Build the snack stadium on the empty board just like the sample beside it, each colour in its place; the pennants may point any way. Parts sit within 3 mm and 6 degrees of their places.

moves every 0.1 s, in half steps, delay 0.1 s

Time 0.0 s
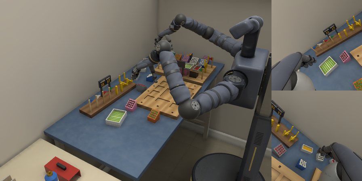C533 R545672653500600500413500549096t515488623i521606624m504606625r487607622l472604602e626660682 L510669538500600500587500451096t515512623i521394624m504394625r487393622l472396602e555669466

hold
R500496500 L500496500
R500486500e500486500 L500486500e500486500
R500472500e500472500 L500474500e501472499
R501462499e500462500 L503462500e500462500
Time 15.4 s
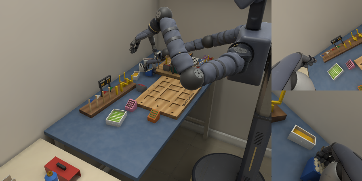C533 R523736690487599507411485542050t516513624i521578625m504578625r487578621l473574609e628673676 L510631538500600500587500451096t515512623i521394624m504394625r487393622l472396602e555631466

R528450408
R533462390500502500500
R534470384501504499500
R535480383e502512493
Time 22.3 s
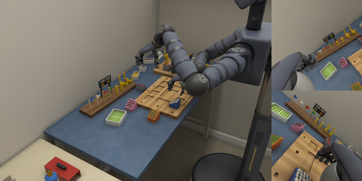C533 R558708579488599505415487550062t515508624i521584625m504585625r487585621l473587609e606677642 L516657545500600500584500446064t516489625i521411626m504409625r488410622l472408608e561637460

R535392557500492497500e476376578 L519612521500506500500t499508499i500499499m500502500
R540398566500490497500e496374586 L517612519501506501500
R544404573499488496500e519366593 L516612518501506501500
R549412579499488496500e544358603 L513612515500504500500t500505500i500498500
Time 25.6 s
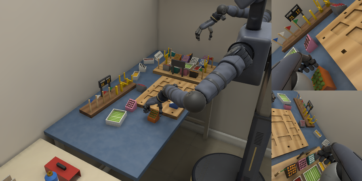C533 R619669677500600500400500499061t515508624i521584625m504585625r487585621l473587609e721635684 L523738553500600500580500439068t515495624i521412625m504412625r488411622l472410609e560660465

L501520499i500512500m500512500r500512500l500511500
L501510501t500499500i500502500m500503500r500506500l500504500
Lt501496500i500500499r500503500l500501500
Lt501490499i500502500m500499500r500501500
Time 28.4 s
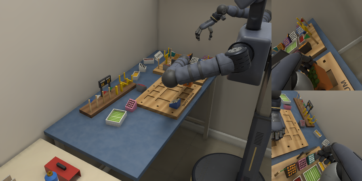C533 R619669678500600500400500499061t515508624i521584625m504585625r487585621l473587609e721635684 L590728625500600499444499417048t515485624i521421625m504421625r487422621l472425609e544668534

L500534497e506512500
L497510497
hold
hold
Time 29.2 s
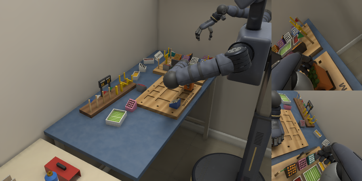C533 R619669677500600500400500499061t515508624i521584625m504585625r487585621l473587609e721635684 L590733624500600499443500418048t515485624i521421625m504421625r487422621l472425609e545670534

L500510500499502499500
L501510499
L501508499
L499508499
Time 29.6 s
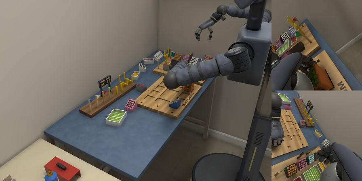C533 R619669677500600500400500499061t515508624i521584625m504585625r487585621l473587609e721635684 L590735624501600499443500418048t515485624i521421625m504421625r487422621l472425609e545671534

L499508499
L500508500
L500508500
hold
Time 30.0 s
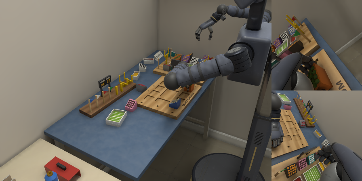C533 R619669677500600500400500499061t515508624i521584625m504585625r487585621l473587609e721635684 L590737624501600499443500418048t515485624i521421625m504421625r487422621l472425609e546672534

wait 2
L500502500t500493500i500504500m500502500r500501500
Lt500501500i500501500m500501500r500501500
Lt500501500i500498500m500498500r500498500l500498500
Lt500502500i500497500m500497500r500497500l500497500
Lt500503500i500496500m500496500r500495500l500495500
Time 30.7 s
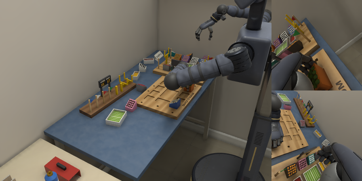C533 R619669677500600500400500499061t515508624i521584625m504585625r487585621l473587609e721635684 L590737624501600499443500418052t515487624i521420625m504420625r487421621l472424609e546672534

L499500499t500505500i500495500m500495500r500494500l500491500
Lt500504500i500497500l501494500
Lm500498500
Ll500497500
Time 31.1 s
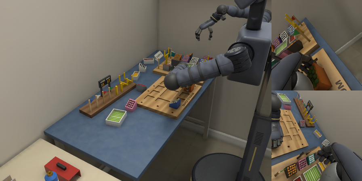C533 R619669677500600500400500499061t515508624i521584625m504585625r487585621l473587609e721635684 L590737624501600499443500418061t515492624i521415625m504415625r487415621l472414609e546672534

Ll500497500
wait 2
L500466500
L496434498
L474420489500488500500
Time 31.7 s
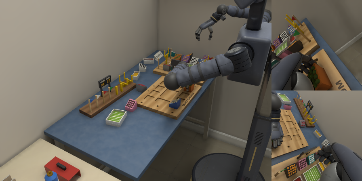C533 R619669677500600500400500499061t515508624i521584625m504585625r487585621l473587609e721635684 L589730624501600499443500418061t515492624i521415625m504415625r487415621l473412609e544669533

L448426477500476500500t500503500i500496500m500496500r500496500l500499500
L420446467500464500500
L402468459500456500500m500497500e486470424
L394480456500452500500l500498499
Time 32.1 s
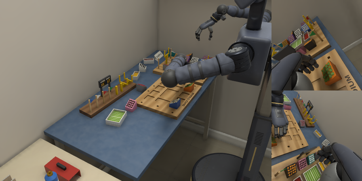C533 R619669677500600500400500499061t515508624i521584625m504585625r487585621l473587609e721635684 L576719619501600499461500408067t515494624i521412625m504412625r487412621l472411609e540662520

L394486455500452500500
L394492455500452500500
L392494457500450503500l500501501
L392496457499450501500
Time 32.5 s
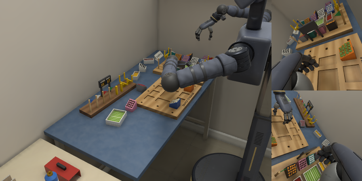C533 R619669677500600500400500499061t515508624i521584625m504585625r487585621l473587609e721635684 L552716609501600500497500400068t515495624i521412625m504412625r487411621l472410608e540659504

L394498455500452500500
L394502455500452500500l500499500e506490462
L394504455499452501500e504490472
L392506457500452503500e504496480
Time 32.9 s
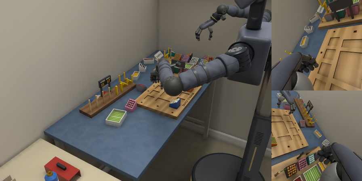C533 R619669677500600500400500499061t515508624i521584625m504585625r487585621l473587609e721635684 L528716599501600500534500406068t515495624i521412625m504412625r487411621l472410609e542657496

L393508458500450503500
L394514455499450501500
L396516456499454501500
L406522460499458501500
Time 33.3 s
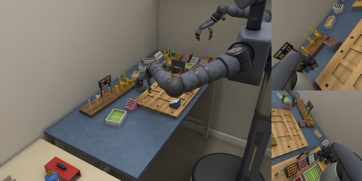C533 R619669677500600500400500499061t515508624i521584625m504585625r487585621l473587609e721635684 L505718589501600500566500425068t515495624i521412625m504412625r487411621l472410609e543658494

L418526468501462501500
L440532478501472501500
L463534485499484501500
L483522493499492501500
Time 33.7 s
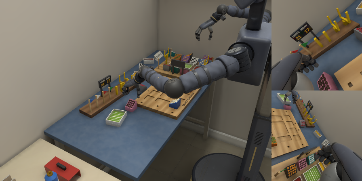C533 R619669677500600500400500499061t515508624i521584625m504585625r487585621l473587609e721635684 L489724583501600500583500444068t515495624i521412625m504412625r487411621l472410609e543661497

hold
hold
hold
L501516499
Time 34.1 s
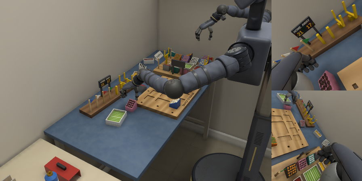C533 R619669677500600500400500499061t515508624i521584625m504585625r487585621l473587609e721635684 L488726582500600500584500446068t515495624i521412625m504412625r487411621l472410609e543662498

L503532497500502500500e501508504
L504544499e502510506
L501546501
L500544500
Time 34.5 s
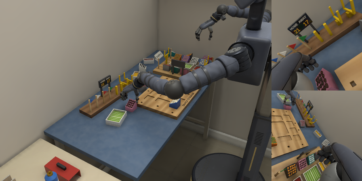C533 R619669677500600500400500499061t515508624i521584625m504585625r487585621l473587609e721635684 L488735582500600500584500445068t515495624i521412625m504412625r487411621l472410609e543664499

L500536500t500496500i500504500m500504500r500505500l500503500
L500528500t500488500i500512500m500512500r500513500l500511500
L501520499i500512500m500512500
L501510499t500495500i500506500m500506500r500505500l500504499
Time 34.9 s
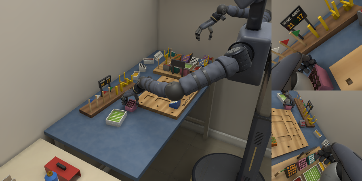C533 R619669677500600500400500499061t515508624i521584625m504585625r487585621l473587609e721635684 L488741582500600500584500445054t515488625i521419625m504419625r487419621l473418611e544668501

Lt500497500i499500500m500499500l500501499
Lt501490499i500502500m500500499r500501500
Lt501485498i500505499m500502499
Lt501487498i500506499
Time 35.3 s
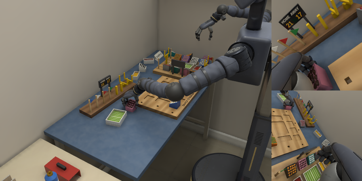C533 R619669677500600500400500499061t515508624i521584625m504585625r487585621l473587609e721635684 L488741582500600500584500445050t515485624i521420625m504420625r487421621l473421609e544668501

Lt500486498i500509499m500506499l500503500
L497496500
L497470500
L503442503500496500500t500486498
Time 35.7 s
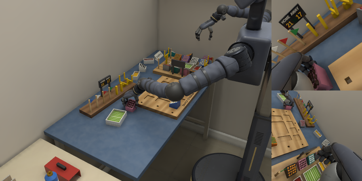C533 R619669677500600500400500499061t515508624i521584625m504585625r487585621l473587609e721635684 L488739582500600500584500445049t515485624i521421625m504421625r487421621l473424609e544667500

L519434518500480500500
L536444535500460500500
L544460547500448500500e490500546
L549474552500442500500
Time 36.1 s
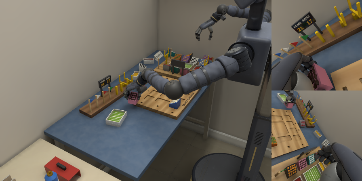C533 R619669677500600500400500499061t515508624i521584625m504585625r487585621l473587609e721635684 L496727590500600500596500474049t515485624i521421625m504421625r487421621l473424609e542665504

L549484552500440500500
L551490551500442500500
L551494551500442500500
R501500499 L551498551499440499500
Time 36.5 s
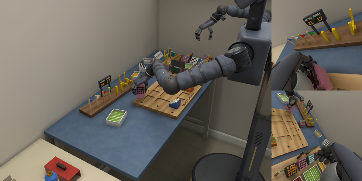C533 R619669677500600500400500499061t515508624i521584625m504585625r487585621l473587609e721635684 L505725599500600501599500513049t515485624i521421625m504421625r487421621l473424609e543670522

L551502551497440500500
L551504551499442501500e528512604
L551506551500442500500e534508601
L549506550500442500500
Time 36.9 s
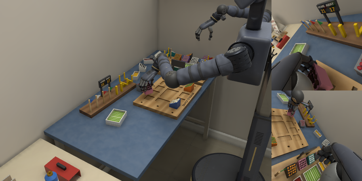C533 R619669677500600500400500499061t515508624i521584625m504585625r487585621l473587609e721635684 L516725611500600500584500555049t515485624i521421625m504421625r487421621l473424609e549673544

L546512542500448500500
L539518538500456500500t499486498m501505500r501502500
L528524529500466500500e536494562
L520526520500476500500e524488543
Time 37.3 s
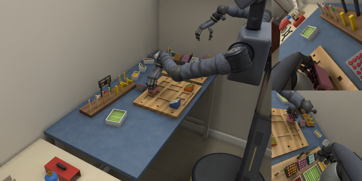C533 R619669677500600500400500499061t515508624i521584625m504585625r487585621l473587609e721635684 L525729619500600500560500580049t515485624i521421625m504421626r488421621l473424609e558674562

L509516508e510492523
hold
L499500499
L500500500500500500500
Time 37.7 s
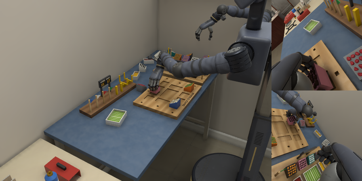C533 R619669677500600500400500499061t515508624i521584625m504585625r487585621l473587609e721635684 L526732620500600500556500583049t515485624i521421625m504421626r488421622l473424609e560673564

hold
hold
hold
L499504499500498497500
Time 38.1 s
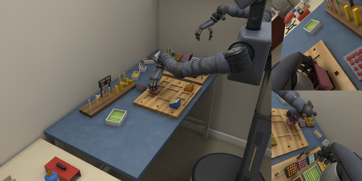C533 R619669677500600500400500499061t515508624i521584625m504585625r487585621l473587609e721635684 L526732620500600500556500583049t515485624i521421625m504421626r488421622l473424609e560673565

L499508499
L499510499500498497500e498492507
L500510500e497490508
L499510501500498500500e501494507
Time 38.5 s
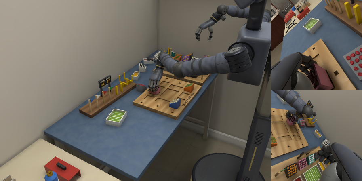C533 R619669677500600500400500499061t515508624i521584625m504585625r487585621l473587609e721635684 L526734620502600500554500584049t515485624i521421625m505421626r488421622l473424609e560671566

L500508500e501496507
L500508500e500494503
L499508499e500496503
L501510499e501498504
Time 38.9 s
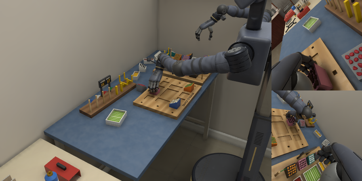C533 R619669677500600500400500499061t515508624i521584625m504585625r487585621l473587609e721635684 L526736620501600500554500584049t515485624i521421625m505421626r488421622l473424609e561671567

L500508500e500496503
L500504500
hold
Lt501486498m499505499
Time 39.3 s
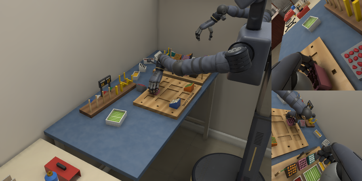C533 R619669677500600500400500499061t515508624i521584625m504585625r487585621l473587609e721635684 L526737620501600500554500584051t515487624i521421625m505420625r488420622l473424609e561670567

hold
Lt501489499i500506499m500504499r500502500
Lt500496500i500502500m501501500r500501500
Lt500501500i500499500m501499500r500499500l500499500
Lt500502500i500498500m500498500r500497500l500497500
Lt500503500i500496500m500496500r500496500l500496500
Lt500504500i500496500m500495500r500495500l500495500
Lt500504500i500496500l500491500
Ll500493500
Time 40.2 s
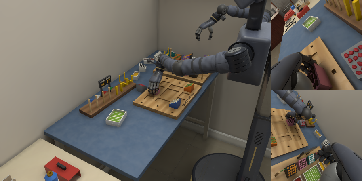C533 R619669677500600500400500499061t515508624i521584625m504585625r487585621l473587609e721635684 L526737620501600500554500584060t515491624i521416625m505415625r488415622l472415609e561670567

Lt500501500
Ll500499500
Ll500499500
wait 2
R500496500 L500496500
R500486500e499490501 L500486500e501486501
R500470500e499474501 L500472500e501468501
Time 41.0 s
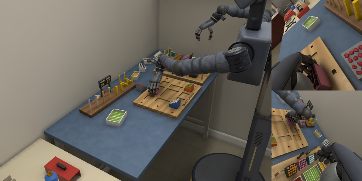C533 R619668677500600500400500499061t515508624i521584625m504585625r487585621l473587609e721634684 L526737620501600500554500584062t515491624i521415625m505415625r488415622l472412609e560669567

R500458497e499460501 L500458500e500458500
R500448497e497458503 L500448497e496456498
R501446499e497456503 L500446497e495454497
R500454500e500456500 L500454500e499456499
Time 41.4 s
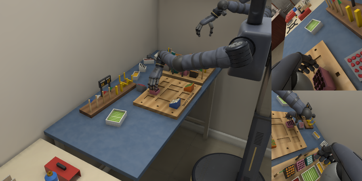C533 R619656677500600500400500499061t515508624i521584625m504585625r487585621l473587609e721625685 L526725620501600500554500584062t515491624i521415625m505415625r488415622l472412609e560659566

R500460500e500458500 L500458500e501458501
R500460500e500458500 L500460500e501458501
R500458500e500456500 L500458500e501456501
R500456500e500456500 L500456500e501456501
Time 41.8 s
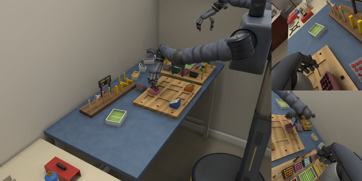C533 R619648677500600500400500499061t515508624i521584625m504585625r487585621l473587609e721616685 L526717620501600500554500584062t515491624i521415625m505415625r488415622l472412609e560650567

R500460500e500454500 L500460500e503458503
R500472500e501458499 L500474500e505464503
R500488500 L500488500
hold
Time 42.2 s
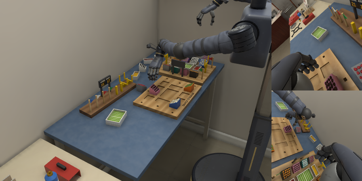C533 R619641677500600500400500499061t515508624i521584625m504585625r487585621l473587609e721608684 L526710620501600500554500584062t515491624i521415625m505415625r488415622l472412609e561642567

hold
hold
hold
R505494512500516500500t500497500i500504500m500503500r500504500l500503500 L502468490500506500500e473482476
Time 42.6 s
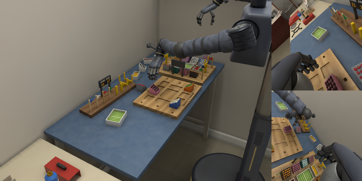C533 R619641678500600500400500499061t515508624i521584625m504585625r487585621l473587609e721608684 L526710620501600500554500584062t515491624i521415625m505415625r488415622l472412609e561643567

R511494528500532500500 L504438478500514500500e449468452
R516504539500544500500m500503500 L504426459500526500500e436466425
R517518544500550500500 L508426442500538500500e430454409
R518530548501556499500 L510430430500546500500e429426400
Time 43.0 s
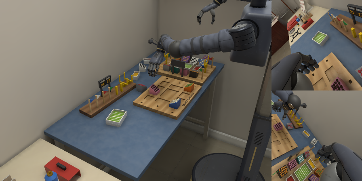C533 R621642684500600500403500524067t515506624i521588625m504588625r487589621l472590609e724608682 L527697614501600500566500575062t515491624i521415625m505415625r488415622l472412609e547635552

R519538555501560499500 L510436421499552499500e438406394
R519542558500560500500 L512444414499556499500e454418388
R521546556500560500500 L514450413499558499500e469438378
R521550556503562500500 L512454414499558499500e483452376
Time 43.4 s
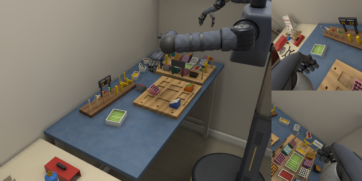C533 R626652698500600499427501568068t515506624i521588625m504588625r487589621l472590609e725607681 L529683594500600499592500538062t515491624i521415625m505415625r488415622l472412609e537618527

R519552555503562500500 L512456414499558499500e496460369
R519554555501560499500 L513462416500558497500e510464360
R519556555500560500500 L515466414501558499500
R518560556500562500500 L514466413500558500500
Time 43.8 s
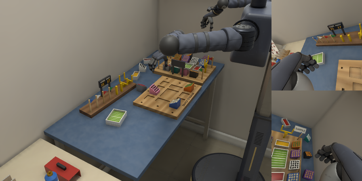C533 R630664710500600500465500594068t515506624i521588625m504588625r487589621l472590609e721608685 L532674575500600500600500495062t515491624i521415625m505415625r488415622l472412609e539610497

R519562555501562499500 L512468414500558500500
R519564555501560499500 L512474414500558500500
R519568555500560500500 L512476411500558500500
R519572555500558500500 L512480411499558499500
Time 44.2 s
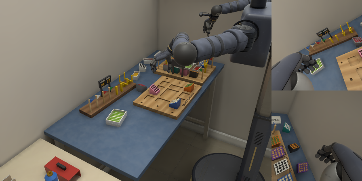C533 R635678723500600500511500599068t515506624i521588625m504588625r487589621l472590609e711611690 L535668557500600500588500452062t515491624i521415625m505415625r488415622l472412609e557609464

R519576555501558499500 L514484413499558499500
R518582553501558499500e439520525 L512490420500554500500
R517588552500556500500 L507498430500548500500
R515592550500552500500 L505510445500538500500
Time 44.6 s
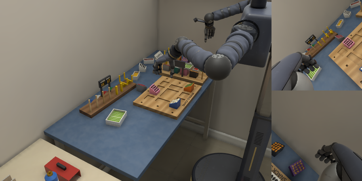C533 R639694733500600500548500588068t515506624i521588625m504588625r487589621l472590609e698616695 L538665541500600500565500424062t515491624i521415625m505415625r488415622l472412609e581611445

R516600545500550500500 L502520460500528500500
R512598538501540499500 L501516477500516500500
R510592529501528499500
R507576517501518501500
